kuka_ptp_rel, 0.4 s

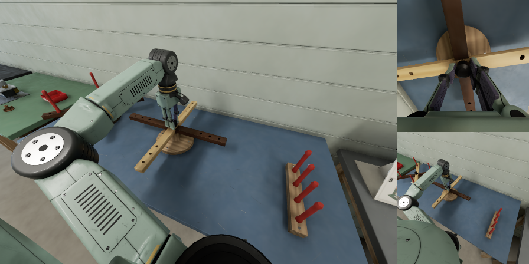R joints -85 104 78 90 75 101 90, 644 325 117, 1 0 -100, -99 15 -1, 30. Torso joints 586. Base. Head 23 42. Camera 233 33 502, 68 29 -67, 39 -92 0

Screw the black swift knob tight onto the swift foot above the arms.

PTP_REL {A1 0.20, A2 -0.97, A3 -0.74, A4 0.18, A5 1.01, A6 0.78, A7 46.41}
GRIP(24.1)
SET_torso({t1 1.2})
